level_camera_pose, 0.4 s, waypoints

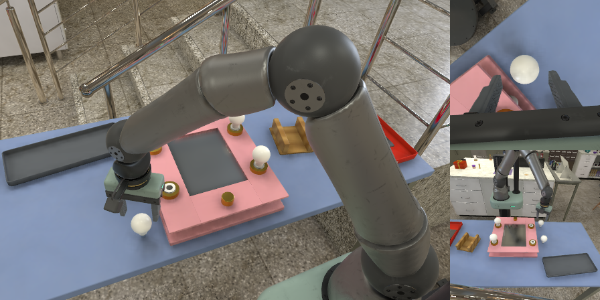R -137 665 446, 0 100 0, -99 0 13, 64. Base. Camera 1626, 6 71 70, 100 -8 0
R466666361500600500401500513064 B500500500

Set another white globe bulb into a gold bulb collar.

R466682362500600500401500513064
